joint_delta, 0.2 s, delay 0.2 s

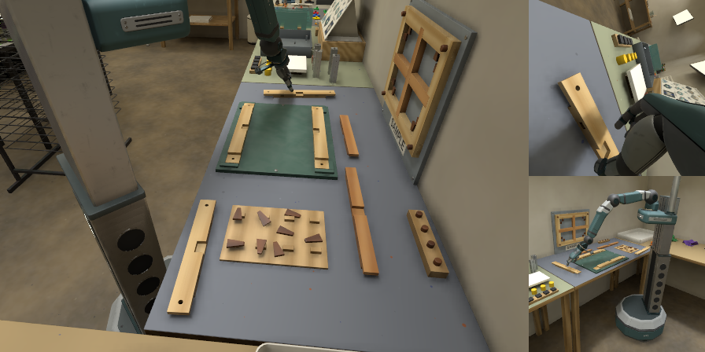R joints -19 90 63 -18 -43, 705 208 856, 37 -30 -88, 62 78 -1, 36, tips 16 12 124, 15 81 125, 6 44 74. Torso joints 897. Base. Camera -177 -696 1366, 50 61 -62, 77 -63 1

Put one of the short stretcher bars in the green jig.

R500539412542499499t500500500i500500500m500500500
